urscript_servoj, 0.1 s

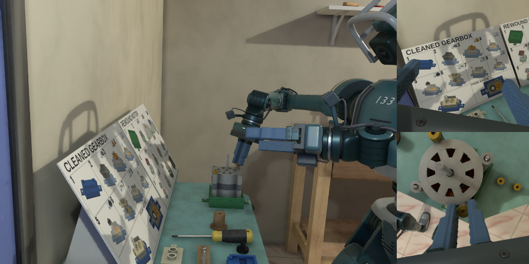R joints 80 66 -78 127 -102 78 32, 418 -219 129, 30 17 -94, 50 -87 0, 14. L joints 35 84 -35 138 14 -26 -130, 476 220 297, 89 -45 -7, -44 -81 -38, 110. Torso joints 396. Base. Camera 670 921 453, -10 -98 -20, -99 9 4
servoj([1.3906, 1.1542, -1.3557, 2.2197, -1.7795, 1.3547, 0.5501]) # right
rq_move(222) # right
servoj([0.6104, 1.4595, -0.6126, 2.4082, 0.2469, -0.4492, -2.2718]) # left
rq_move(0) # left
set_torso([0.396])
set_base([0.000, 0.000, 0.0000])

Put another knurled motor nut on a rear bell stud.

servoj([1.3841, 1.1541, -1.3594, 2.2194, -1.7875, 1.3491, 0.5508]) # right
rq_move(237) # right
servoj([0.6108, 1.4588, -0.6129, 2.4080, 0.2476, -0.4495, -2.2728]) # left
